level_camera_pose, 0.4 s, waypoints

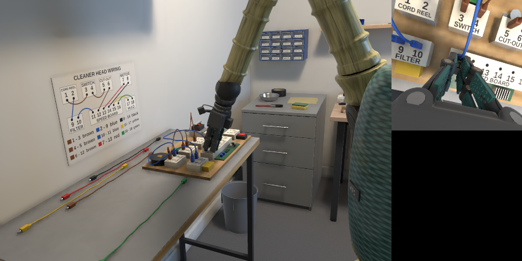R 32 434 1143, -29 95 14, 46 1 89, 11. Camera 499, -2 31 95, 100 6 0
R508608536471595514546501589011

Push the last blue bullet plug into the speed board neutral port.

R508608536473595513546501589000
